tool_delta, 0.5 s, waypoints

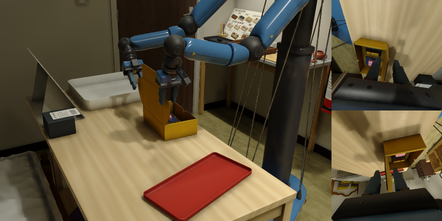R -120 509 1450, 31 67 -67, 91 0 42, 36. L 7 469 1177, -10 97 24, -91 1 -42, 36. Base. Camera 663, 0 40 92, 100 0 0

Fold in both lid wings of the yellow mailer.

R499499505500500501464 L499500504500500500464 B500500500
